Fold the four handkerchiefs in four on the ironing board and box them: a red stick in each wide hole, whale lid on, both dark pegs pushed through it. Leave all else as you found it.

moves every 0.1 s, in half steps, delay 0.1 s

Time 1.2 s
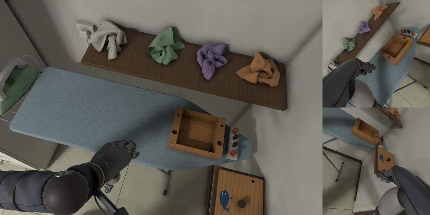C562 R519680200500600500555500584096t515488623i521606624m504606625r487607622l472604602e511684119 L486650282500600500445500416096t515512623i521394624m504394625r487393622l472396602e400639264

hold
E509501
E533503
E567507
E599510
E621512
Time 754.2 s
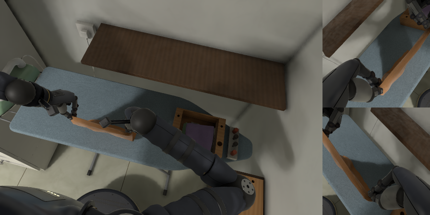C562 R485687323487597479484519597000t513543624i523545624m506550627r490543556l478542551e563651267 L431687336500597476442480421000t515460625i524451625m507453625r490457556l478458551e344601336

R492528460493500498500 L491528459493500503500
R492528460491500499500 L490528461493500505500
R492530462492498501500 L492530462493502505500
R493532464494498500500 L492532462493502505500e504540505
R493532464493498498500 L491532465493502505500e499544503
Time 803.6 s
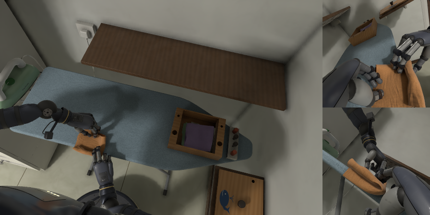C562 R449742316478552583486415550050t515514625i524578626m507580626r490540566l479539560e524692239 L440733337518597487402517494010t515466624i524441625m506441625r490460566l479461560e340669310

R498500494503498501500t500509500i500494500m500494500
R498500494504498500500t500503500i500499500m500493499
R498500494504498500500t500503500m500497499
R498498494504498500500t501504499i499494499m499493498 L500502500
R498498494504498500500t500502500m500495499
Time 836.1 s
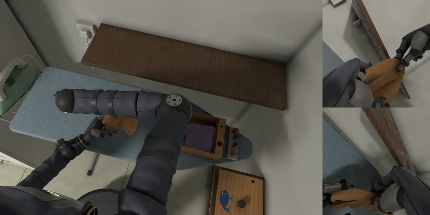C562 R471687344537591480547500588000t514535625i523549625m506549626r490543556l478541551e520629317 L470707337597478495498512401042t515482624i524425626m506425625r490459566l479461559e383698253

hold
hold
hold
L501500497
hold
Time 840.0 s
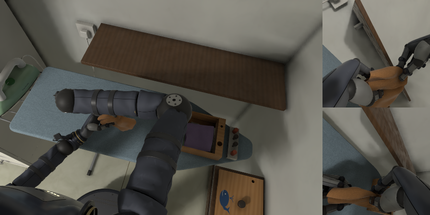C562 R471687344537591480547500588000t514535625i523549625m506549626r490543556l478541551e520629317 L466705342597478495498512401004t515464624i523445625m507444625r490459564l479461558e379698256

Lt502479491i498511495m499510495r500500497l501499498
Lt503474488i497514494m499512494
Lr500500497l501499498
Lr500500497l500500498
Ll500500498
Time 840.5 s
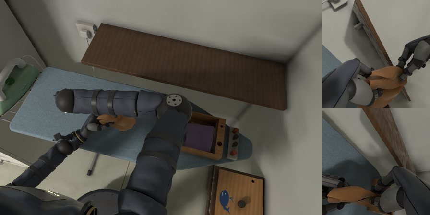C562 R471688344537591480547500588000t514535625i523549625m506549626r490543556l478541551e520629317 L466705342597478495498512401000t515461623i524446625m507447624r490459561l479460555e379698256

Lr500500497l500500498
R500500500502498499500 Ll500499498
R499500498504496500500e504490500 L498498501504500505500r500499498l500499498
R498500494506494504500e506484500 L494498500508500510500r500499498l500499498
R497500493509490507500e515474499 L489498500511500513500
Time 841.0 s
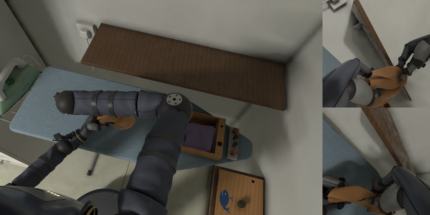C562 R471688344536592484545498589000t514535625i523549625m506549626r490543556l478541551e521627317 L465705342598482494497515401000t515461623i524446625m507447624r490459557l478459552e378698257

R499502492512488510500e518468497 L489498500513500517500r499499499l500499499
R498504490513486512500 L489496500515500518500
R498504490513484512500 L487496500518500519500r499499499
R498504490513484512500 L487498500516500520500r500499499
R498504490515486511500 L487496500516502520500
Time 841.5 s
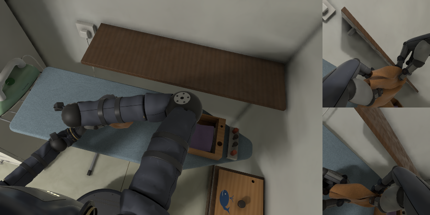C562 R470689342527596500533491594000t514535625i523549625m506549626r490543556l478541551e527624315 L462705342600499493493528404000t516461623i524446625m507447624r490458556l478458551e371697258

R498504490515486511500 L487496500516502520500
R498506490515484511500 L487496500518500519500t503474488i497515494e464494513
R500508489515484511500 L487496500518500519500e464492513
R500506489515486511500 L487494500516500520500m498511494
R501506491513486512500 L487494500516500520500
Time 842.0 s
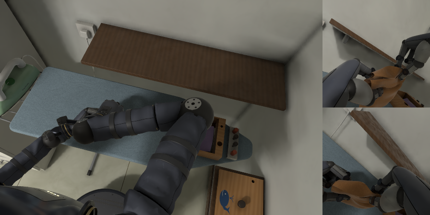C562 R469690340515597517521480596000t514535625i523549625m506549626r490543556l478541551e534625311 L459704342598519494486541410000t516461623i526447625m507447624r490457556l478458551e361695262

R500508489513484512500 L487494499516500520500
R498508490515484511500 L489494498516502520500m499511494
R498508490515486511500e526504484 L489494500518502519500
R499510492515486511500 L489494500518500519500
R499510492515484511500 L491494499516500520500
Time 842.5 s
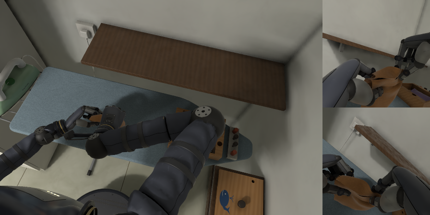C562 R468693338501595531510469594000t514536625i523549625m506549626r490543556l478541551e541627306 L455703342593538498477552417000t516461623i526446626m506448624r490457556l478458551e352692266

R498510490515484511500 L491492499516500520500
R498510490513484512500 L491492499518500519500
R498510490513486512500 L491492499518502519500
R499510492515486511500e529526468 L493494498516502520500
R497510493515484511500e534532460 L495494498516500520500
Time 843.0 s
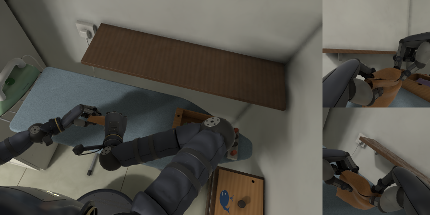C562 R467695336485589543501457590000t514536625i523549625m506549626r490543556l478541551e548632299 L453702342584554505466559426000t516461623i526446626m506447624r490457556l478458551e339684278

R497510493515484511500e535540451 L495492498516500520500
R497510493515484511500e532540448 L490494497516500520500
R498510494515486511500e527536452 L490498497516500520500
R498508494513488512500 L496496495514502516500
R498508494510488509500 L496496495512502515500
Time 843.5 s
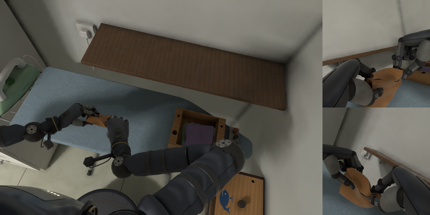C562 R465697334469580551494445583000t514536625i523549625m506549626r490543556l478541551e556641287 L451701342573566514456563436000t516461623i526447626m506447624r490457556l478458551e329668300

R499508496508492505500 L495498498509500512500
R497506499506494504500e510512481 L497500499505500507500
hold
L500498500501500502500
L500498500
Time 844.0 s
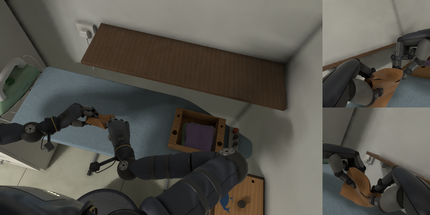C562 R465698334464577553492441580000t514536625i523549625m506549626r490543556l478541551e557643283 L450701342569570517452562438000t516461623i526447626m506447624r490457556l478458551e329664303

hold
R500500500
hold
hold
hold
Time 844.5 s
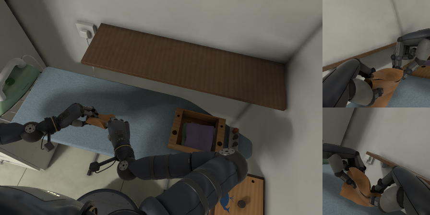C562 R465698334464577553492441580000t514536625i523549625m506549626r490543556l478541551e557643283 L450701342569570517452562438000t516461623i526447626m506447624r490457556l478458551e329664303

hold
hold
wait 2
Re503508490
Re508524469
Re512540451
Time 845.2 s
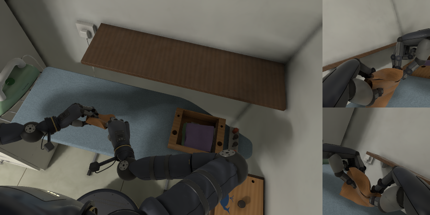C562 R465698334464577553492441580000t514536625i523549625m506549626r490543556l478541551e558645281 L450701342569570517452562438000t516461623i526447626m506447624r490457556l478458551e329664303

Re509544445
Re505544445
R500498500e501542444
Re499542445
Re496540448
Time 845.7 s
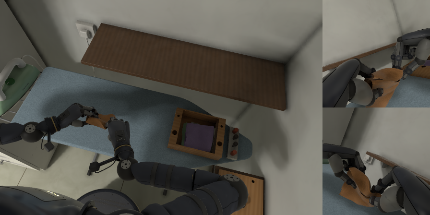C562 R465698334464577553492441580000t514536625i523549625m506549626r490543556l478541551e559657266 L450701342569570517452562438000t516461623i526447626m506447624r490457556l478458551e329664303

Re492540450
Re487538449
Re486538450
Re482538451
Re479536450
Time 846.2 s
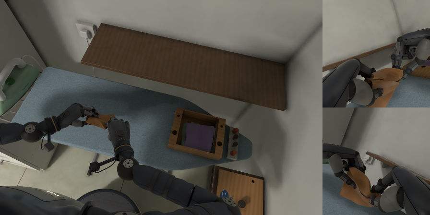C562 R465698334464577553492441580000t514536625i523549625m506549626r490543556l478541551e556668252 L450701342569570517452562438000t516461623i526447626m506447624r490457556l478458551e329664303

Re475536452
Re472536453
Re470534454
Re466534455
Re464532454
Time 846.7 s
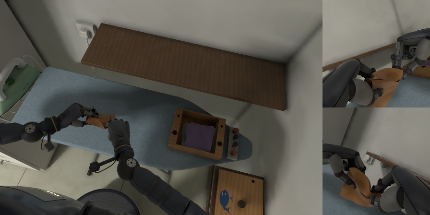C562 R465698334464577553492441580000t514536625i523549625m506549626r490543556l478541551e548677240 L450701342569570517452562438000t516461623i526447626m506447624r490457556l478458551e329664303

Re461530457
R508498499e477516466 L508498499
R522494496e505496479 L523498498500502500500
R539492496500502500500e527476488 L539496496498502501500
R552490496498502501500e538464488 L552496498
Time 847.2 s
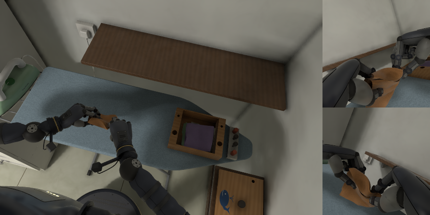C562 R469697333465577553492441580000t514536625i523549625m506549626r490543556l478541551e546678232 L454701341569570516451562439000t516461623i526447626m506447624r490457556l478458551e332665307

R559488493496502501500 L561494497497502499500
R564486493 L565494497497502499500
R564486495497502499500 L565494497496502500500
R565486497496502500500 L565492497
R566488499496502501500 L566492499498502501500
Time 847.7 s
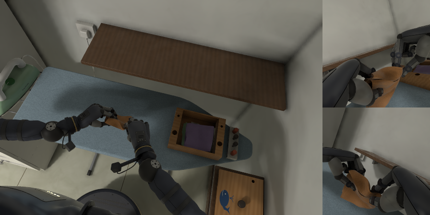C562 R487694332465579551494444582000t514536625i523549625m506549626r490543556l478541551e558665227 L472699340570570513451561438000t516461623i526447626m506447624r490457556l478458551e347669317

R568488498498502501500 L568492500498502501500
R568488498497502499500 L566492501496502500500
R566488501497502499500 L566492501
R565490503496502501500 L566492501498500501500
R567490503 L565492503498500501500
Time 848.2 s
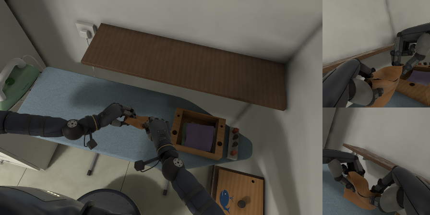C562 R505691332466580549495446584000t514536625i523549625m506549626r490543556l478541551e566650222 L491697340570571510450559437000t516461623i526447625m506447624r490457556l478458551e365670324

R568490505498500501500 L566490505496500501500
R568492505497500499500 L566490505e566500512
R567492507497500499500 L566490505498500501500
R567492507496500501500 L566492505498500501500
R563492509 L560490505498500501500
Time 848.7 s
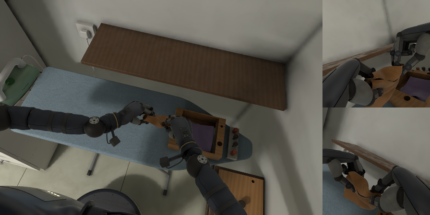C562 R524688333465581547496448585000t514536625i523549625m506549626r490543556l478541551e570637220 L509695342569572508449557435000t516461623i526447625m506447624r490457556l478458551e383669328

R554494508 L551492505498500501500
R541494506497500499500 L540494504498500501500
R529496504 L529496504
R517496504 L516496503
hold
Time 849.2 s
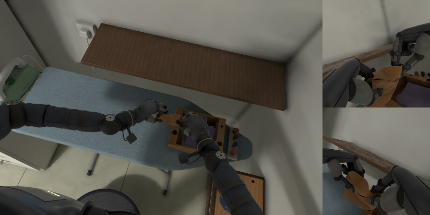C562 R534687335465582546495449586000t514536625i523549625m506549626r490543556l478541551e572632221 L520694343569572507449556435000t516461623i526447625m506447624r490457556l478458551e393667329

R500500500
hold
hold
R500498500
Re501502497 Le501504502
Re502502499 Le500508504
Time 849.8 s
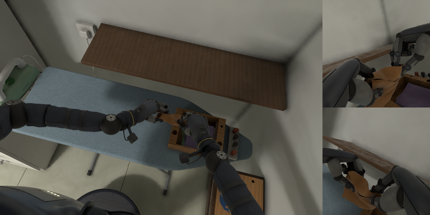C562 R534687335465582546495449586000t514536625i523549625m506549626r490543556l478541551e572632221 L519694343569572508449556435000t516461623i526447626m506447624r490457556l478458551e393667329

Re504502499 L500498500e500508511
R500498500e504500500 Le503492525
Re504502500 Le508466538
Re503502501 L500498500e512446544
R500500500e502502499 Le517440541
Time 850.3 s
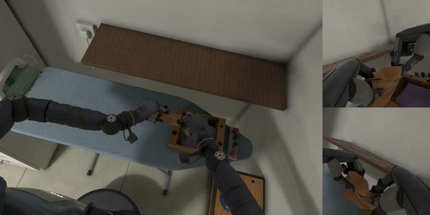C562 R534687335465582546495449586000t514536625i523549625m506549626r490543556l478541551e573633221 L520694343569572508449556435000t516461623i526447626m506447624r490457556l478458551e395662336

Re502502499 Le518446532
R500500500 L499500498e516460520
hold
hold
hold
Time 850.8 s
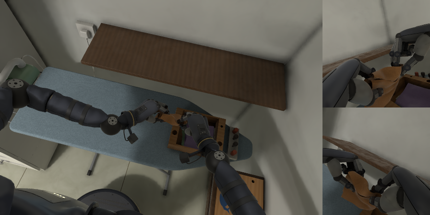C562 R534687335465582546495449586000t514536625i523549625m506549626r490543556l478541551e573633221 L520694343569572508449556435000t516461623i526447625m506447624r490457556l478458551e397654341

hold
hold
hold
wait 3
R509498501 L508498504
R520498501 L518498504499502498500
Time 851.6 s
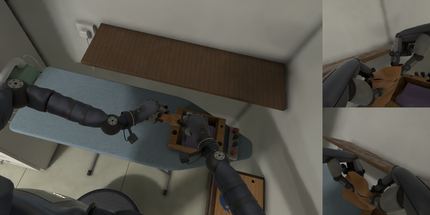C562 R534687335465582546495449586000t514536625i523549625m506549626r490543556l478541551e573633221 L520694343569572508449556435000t516461623i526447625m506447624r490457556l478458551e398654341

R529500504500502500500 L529498504
R534498506 L535500508499502498500
R540496509 L540498509501504497500
R541498508499502498500 L542496510501504497500
R544496509e503486507 L542496510501504497500e532514484
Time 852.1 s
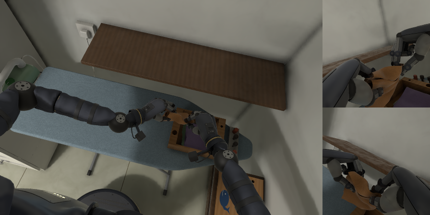C562 R544686337466582547496449586000t514536625i523549625m506549626r490543556l478541551e573633221 L529693345571571506448557436000t516461623i526447626m506447624r490457556l478458551e406654338

R544496509499502498500 L540496511501504497500e529524481
R542496510 L541496512500502496500e530528476
R541496512499502498500 L542496514500502496500e531524475
R542496514 L541498512501502497500e537514478
R541498512 L541496512e539504479
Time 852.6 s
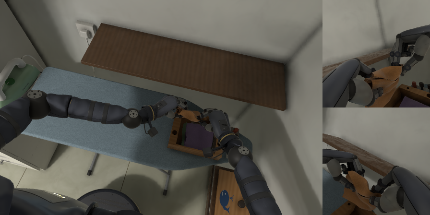C562 R555685340468582547497450586000t514536625i523549625m506549626r490543556l478541551e574629224 L541692348573569504448559438000t516461623i526447626m506447624r490457556l478458551e415660332

R541494512502500499500 L542494514502502499500e541498478
R541496512 L540494515e541494478
R537496514502500499500 L535494513502500499500e539494479
R530496512 L528494511e532494482
R522496509 L521496509e527494486
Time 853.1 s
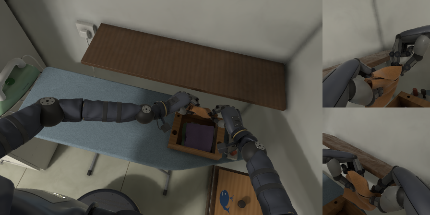C562 R566685343468582548497449586000t514536625i523549625m506549626r490543556l478541551e575623231 L552691351573568504447560439000t516461623i526447626m506448624r490457556l478458551e426659327

R515496507 L515496507e520492490
Le511494496
hold
hold
hold
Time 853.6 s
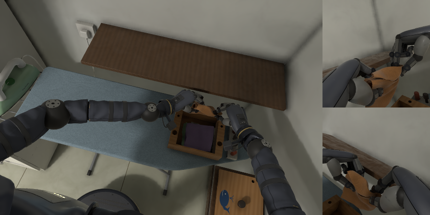C562 R569684344468582548497449586000t514536625i523549625m506549626r490543556l478541551e575622232 L555691353573568504448560439000t516461623i526447626m506448624r490457556l478458551e429657325

hold
hold
R502504499 L500504500
R500516500e500518500 L498518501e500518500
R500532500e500534500 L498534501e498534501
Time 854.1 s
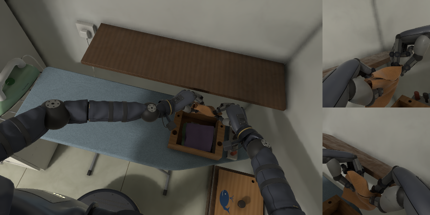C562 R569685344468582548497449586000t514536625i523549625m506549626r490543556l478541551e575623232 L555691353573568504448560439000t516461623i526447626m506448624r490457556l478458551e429659325

R500548500e501542502 L498546501e499546498
R501548502e500538506 L500546500e500546496
R500542500e501536504 L500542500e501542497
R500536500502500499500e500538500 L500538500e500538500
R498536501e499540498 L498536501e499536503
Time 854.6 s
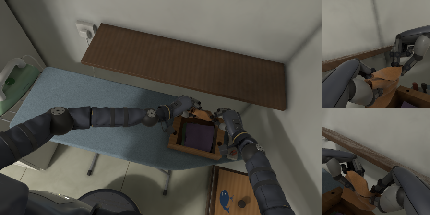C562 R569697344468582548497449586000t514536625i523549625m506549626r490543556l478541551e575634233 L555703353573568504448560439000t516461623i526447626m506448624r490457556l478458551e429671324

R500528500e500542494 L498528501e498530507
R500514500e499526492 Le498514507
Re499508496
hold
hold
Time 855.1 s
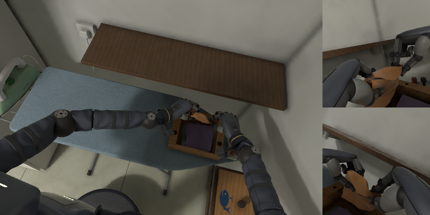C562 R569702345468581548497448586000t514536625i523549625m506549626r490543556l478541551e575640232 L555708353573568504448560439000t516461623i526447626m506448624r490457556l478458551e429675325

hold
R500500500
hold
hold
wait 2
L499502498
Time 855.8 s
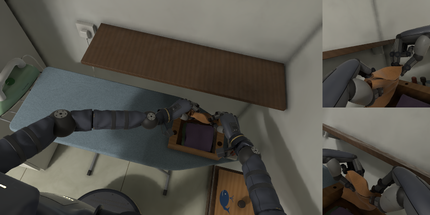C562 R569701344468582548497448586000t514536625i523549625m506549626r490543556l478541551e575640232 L554708353573568504448560439000t516461623i526447626m506448624r490457556l478458551e429675325

R500510500e500510500 L499512498e500512500
R500526500e500526500 L500526500e500526500
R500540500e500538500 L499538503e500538500
R501542502e501540502 L499540503e500540500
R500534500e499536498 L498534501e499536503
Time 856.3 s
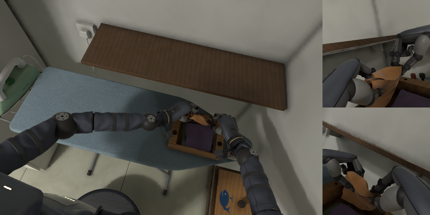C562 R569708344468582548497448586000t514536625i523549625m506549626r490543556l478541551e575647232 L555715353573568504448560439000t516461623i526447626m506448624r490457556l478458551e429682325

R500518500e499522498 L499518498e499520503
Le501504502
hold
hold
L498502501
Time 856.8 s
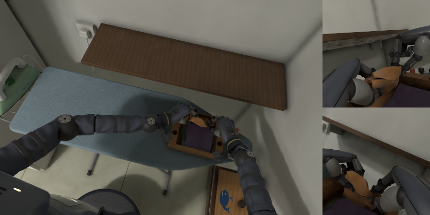C562 R569711344468582548497448585000t514536625i523549625m506549626r490543556l478541551e575650232 L555718353573568504448560439000t516461623i526447626m506448624r490457556l478458551e429685325

hold
hold
Le502490506
Le503484507
R499500498 L500500500502500499500e504486505
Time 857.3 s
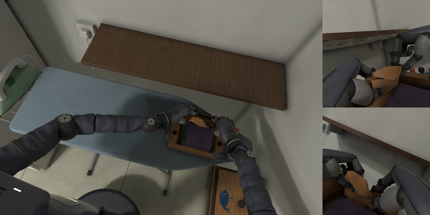C562 R569711344468582548497448586000t514536625i523549625m506549626r490543556l478541551e575650232 L554718353573568504448560439000t516461623i526447626m506448624r490457556l478458551e429683326

R499504496502500499500 L500502500504500499500e501502497
R500508494506502498500 L499506498506500498500e497516493
R498512490506502498500 L498510494506500500500e497520493
R496514489506500498500 L497510493508498499500e495518493
R494512485506500498500 L496510489e495516493
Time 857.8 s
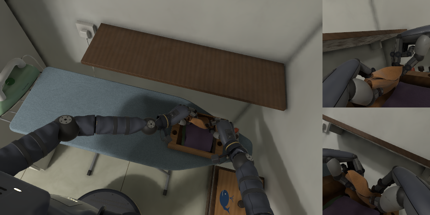C562 R569714343469580551497445584000t514536625i523549625m506549626r490543556l478541551e575652230 L554720352574567508449564442000t516461623i526447626m506447624r490457556l478458551e429686325

R496510482506500498500 L495508487506500498500e494514496
R495512481 L494506485506500498500e495514498
R497512480504500499500 L496508484504500499500e494514496
R497512482506500498500 L497506486504500499500e496514495
R497510480e494520479 L496504484504500500500e493516494
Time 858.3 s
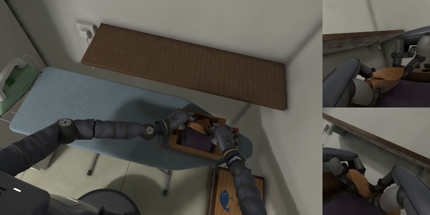C562 R568717338471578555496441581000t514536625i523549625m506549626r490543556l478541551e574656225 L554722348575565511450567445000t516461623i526447626m506447624r490457556l478458551e427690323

R495508481504500500500e492526473 L497502482504500500500e493518494
R495504481e492526473 L497502482
R497506482502500499500e492520473 L496500484502500499500
R499504485e492518479 L498498488
R498502488e494514483 L497500493502500499500
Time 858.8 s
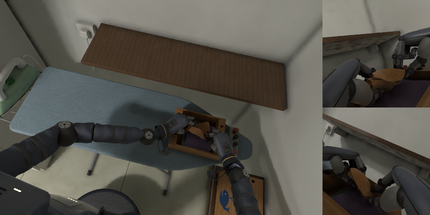C562 R567719333471577557496439579000t514536625i523549625m506549626r490543556l478541551e572662218 L553722344575565513450568447000t516461623i526447626m506447624r490457556l478458551e426693323

R499500492e496508489 L497500493
Re498506494
hold
hold
hold
Li494514494
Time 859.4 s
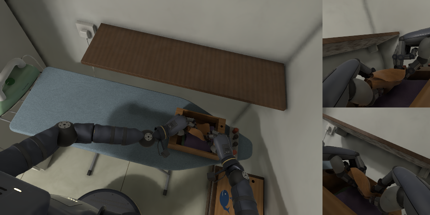C562 R567719332471577557496439579000t514536625i523549625m506549626r490543556l478541551e571663216 L553722343575565513450569447000t516461623i526447626m506448624r490457556l478458551e426693323

Lt501479491i495510496m499508496r500500501l500501501
Lt500493497i497500498m500498499r500501504l500500503
Lt499508501i499490500m500488501r500502509l501502507
Lt499512501i500488500m501486501r500502506l501502504
Lt499515501i500488500m501488501l500501503
Lt500508501i500495500m500495501r500500502l500500502
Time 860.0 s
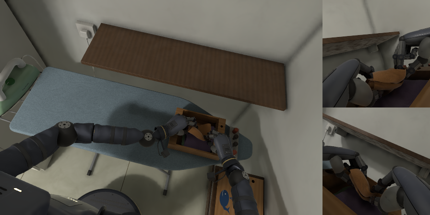C562 R567719332471577557496439579000t514536625i523549625m506549626r490543556l478541551e571663216 L553723343575565513450569447017t515468624i524436625m506436625r490459563l479460557e426693323

Lt500502500l500500502
Lm500501500r500500502
Lr500500502
Ll501500501
L498496501
L494494502l501501501
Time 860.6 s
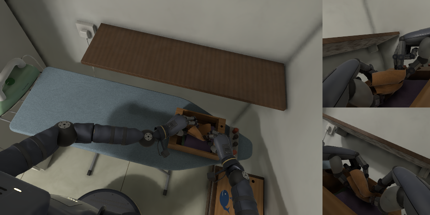C562 R567719332471577557496439579000t514536625i523549625m506549626r490543556l478541551e571663216 L553722343575565513450569447024t515473624i523433625m507434625r490459566l479460559e426693323

L485492501498500501500
L477494500
L471492498496500500500
L469488497494500500500
L471484496494502502500
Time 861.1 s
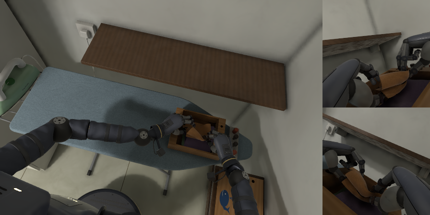C562 R567719332471577557496439579000t514536625i523549625m506549626r490543556l478541551e571663216 L547720343575565511450567445024t515473624i523433625m507434625r490460566l479461560e419692328

L473482497494502502500
L475480496
L477476496498500501500
L479476495496500501500
L479474495
